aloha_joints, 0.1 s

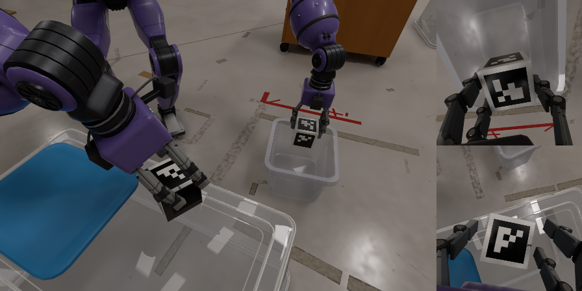R joints 98 45 -54 85 -101 77 -50, 671 42 436, -9 36 -93, 97 25 0, 104. L joints 27 66 -8 80 65 -58 -33, 449 529 216, -1 -1 -100, -59 -81 1, 77. Torso joints 71. Camera 965 32 782, -67 22 -71, 33 94 -2
[0.471, 1.145, -0.143, 1.399, 1.127, -1.013, -0.582, 0.60, 1.707, 0.782, -0.941, 1.487, -1.769, 1.337, -0.869, 0.82, 0.071]

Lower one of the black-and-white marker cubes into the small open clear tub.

[0.556, 1.059, -0.204, 1.250, 1.087, -0.958, -0.650, 0.52, 1.684, 0.789, -0.943, 1.464, -1.771, 1.315, -0.907, 0.78, 0.071]
